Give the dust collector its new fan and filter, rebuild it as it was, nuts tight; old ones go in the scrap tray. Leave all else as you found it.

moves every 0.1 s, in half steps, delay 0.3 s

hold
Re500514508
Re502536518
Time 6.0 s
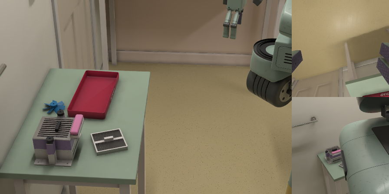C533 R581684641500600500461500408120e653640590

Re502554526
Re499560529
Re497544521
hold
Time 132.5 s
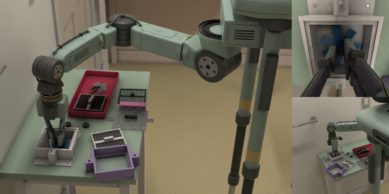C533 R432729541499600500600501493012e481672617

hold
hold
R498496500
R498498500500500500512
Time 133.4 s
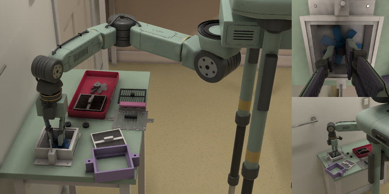C533 R432728541500600500600500493024e481672617

R502494500e503488503
R500474500
R500452502
R506428509
R515416521500500500504
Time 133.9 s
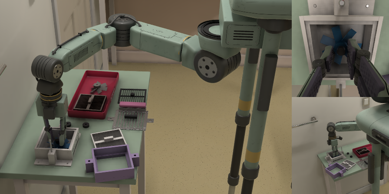C533 R432728541500600500600500493024e481672617

R531432544e532468540
R547456567e552476563
R564492587e571498581
R574512601e588516592
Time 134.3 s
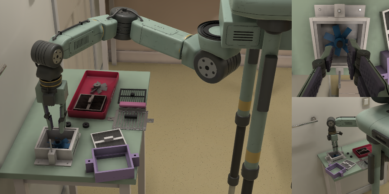C533 R433715543500600500600500493025e482665618

R579524606e600526591
R580526610e611526586
R583526612e619528576
R580524610e628530568
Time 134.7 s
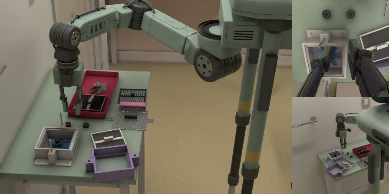C533 R447711562499600500600501493028e501665638

R580526610e640514559
R580526610e649488544
R580526610e652498533
R580526608e646516518
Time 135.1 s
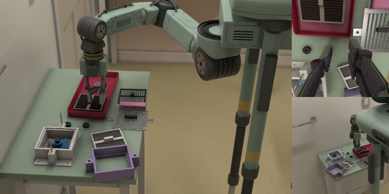C533 R462716582499600500600501493028e521670649

R574530601e638530508
R565536589e619528498
R543538559
R524536531
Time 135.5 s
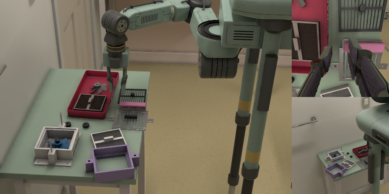C533 R478721604499600500600501493028e552671657

R507522513
hold
hold
R500500500
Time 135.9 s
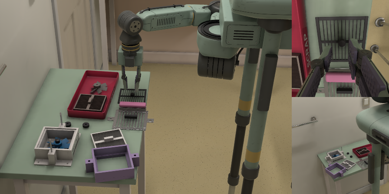C533 R488729618500600500600500493028e570677656

R500502500
R500510500
R500518498
R501524498
R502524500
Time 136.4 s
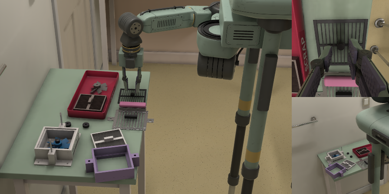C533 R488729618500600500600500493028e570677656

R500518500
R500512500500500500480
hold
hold
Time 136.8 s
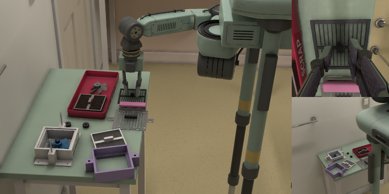C533 R488734618500600500600500493028e570680655

hold
hold
hold
hold
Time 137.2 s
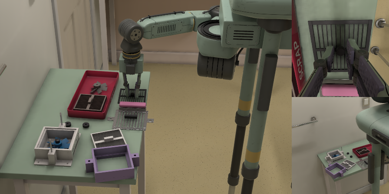C533 R488735618500600500600500493017e570680655

R500500500500500500495
R500498500
R500490500
R498478499
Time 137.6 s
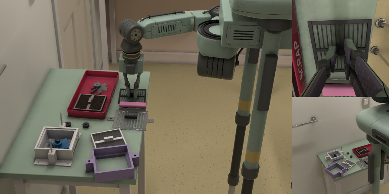C533 R488735618500600500600500493012e570680655

R491454488
R478434470e457460508
R454434439
R435446411
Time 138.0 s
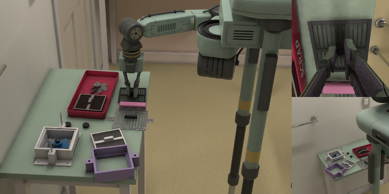C533 R488733618500600500600500493012e570679655

R420460392e355460494
R417468388e351460479
R419472388499502502500e356468465
R417472386e359470452
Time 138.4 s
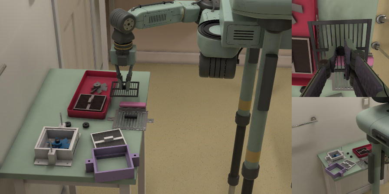C533 R478719604500600501600500493012e546669656

R417472388e366470440
R417472386e369474427
R416472384e379472418
R417474388498502500500e390478411
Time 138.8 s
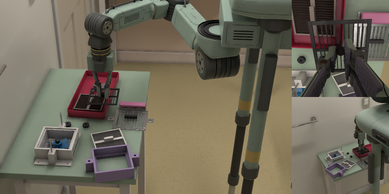C533 R461713581500600501600500492012e516662646

R418480392e401482407
R424494401e416490409
R440524422
R455554443
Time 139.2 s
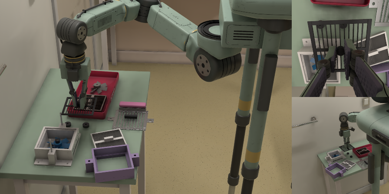C533 R446708560500600500600500492012e497658633

R474572471
R487568489
R496546501e499518502
R500524502
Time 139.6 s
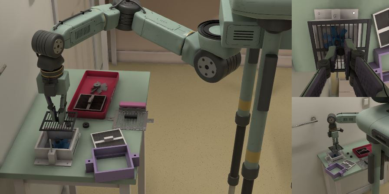C533 R434712542500600500600500491012e483659617

R500508502
hold
hold
hold
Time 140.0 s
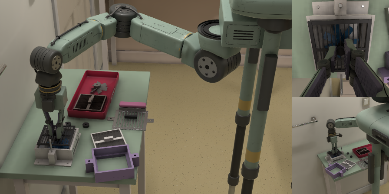C533 R432722541500600500600500492012e482664617

R500504500500504500500
R500508500
R500510500500504500500
R500510500
R500510500
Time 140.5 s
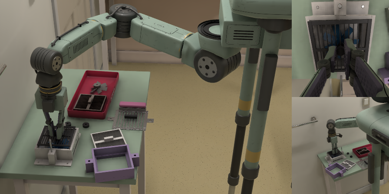C533 R432723541500600500599500490012e482664617

R500510500
hold
hold
R500502500
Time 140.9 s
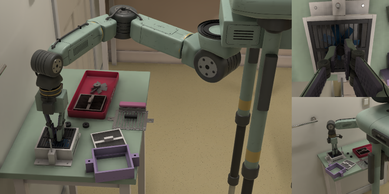C533 R432724541500600500599500489012e482665617

R500496500
R500492500
R500490500
R500492500
hold
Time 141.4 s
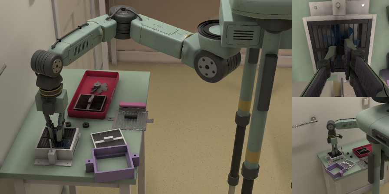C533 R432724541500600500599500489012e482665617

hold
hold
R500502502496500501500
R500504502494500501500
R500508502494500501500
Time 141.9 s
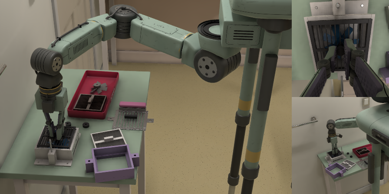C533 R432723541500600500599500489012e482664617

R500510500
R500510498
R500510500
R500508500
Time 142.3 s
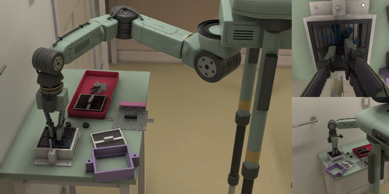C533 R432724541499600496599501489012e483666618

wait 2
R500502500
R498496500
R498492500
R500490500
hold
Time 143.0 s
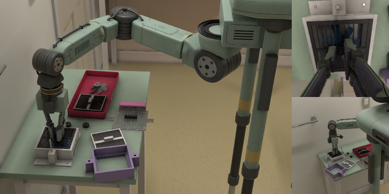C533 R432724541499600496599501489012e483667618

R500498500
hold
hold
R500500500496500501500
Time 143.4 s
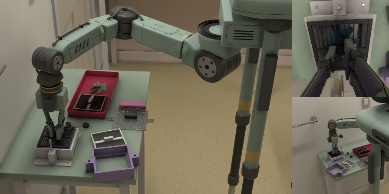C533 R432723541499600496599501489012e483666618

R498502500492500502500e506502509
R498506500
R500508500
R502510500
R500510500
hold
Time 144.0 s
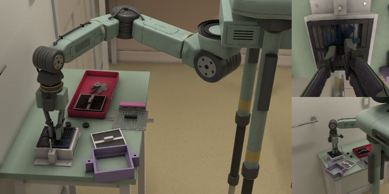C533 R432724541498600493599501489012e484667620

hold
R502500500
R502496500
R502492500
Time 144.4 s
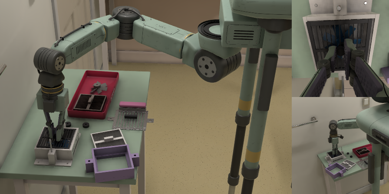C533 R432724541497600493599502489012e484667620

R500490500
R500492500
hold
hold
